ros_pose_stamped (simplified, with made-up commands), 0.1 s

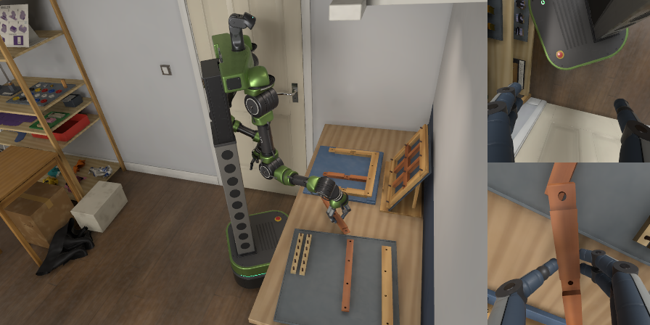R 350 -514 866, 0 0 -100, -100 -9 1, 25, tips 0 -21 144, 12 21 146, -12 20 146. L 90 215 684, 7 -3 -100, -92 39 -7, 126, tips 0 75 145, 12 -74 147, -12 -74 147. Base. Camera -122 -1704 2205, 4 80 -60, 98 -15 -13
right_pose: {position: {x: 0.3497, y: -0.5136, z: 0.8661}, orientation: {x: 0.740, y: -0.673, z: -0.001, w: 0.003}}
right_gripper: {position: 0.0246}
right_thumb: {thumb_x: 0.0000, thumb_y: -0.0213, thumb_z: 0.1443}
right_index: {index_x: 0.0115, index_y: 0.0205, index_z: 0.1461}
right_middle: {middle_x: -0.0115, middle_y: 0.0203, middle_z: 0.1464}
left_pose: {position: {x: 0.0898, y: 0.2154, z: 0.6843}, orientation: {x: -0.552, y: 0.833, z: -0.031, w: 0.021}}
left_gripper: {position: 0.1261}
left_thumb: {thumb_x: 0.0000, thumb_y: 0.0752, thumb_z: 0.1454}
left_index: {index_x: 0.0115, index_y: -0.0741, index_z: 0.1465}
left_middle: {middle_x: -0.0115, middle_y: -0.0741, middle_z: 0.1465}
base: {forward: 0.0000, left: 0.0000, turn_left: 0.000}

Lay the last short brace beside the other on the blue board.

right_pose: {position: {x: 0.3876, y: -0.4454, z: 0.8656}, orientation: {x: 0.788, y: -0.616, z: -0.002, w: -0.003}}
right_gripper: {position: 0.0098}
right_thumb: {thumb_x: 0.0000, thumb_y: -0.0075, thumb_z: 0.1392}
right_index: {index_x: 0.0115, index_y: 0.0091, index_z: 0.1422}
right_middle: {middle_x: -0.0115, middle_y: 0.0073, middle_z: 0.1423}
left_pose: {position: {x: 0.0897, y: 0.2152, z: 0.6843}, orientation: {x: -0.552, y: 0.833, z: -0.031, w: 0.021}}
base: {forward: 0.0002, left: -0.0001, turn_left: 0.000}
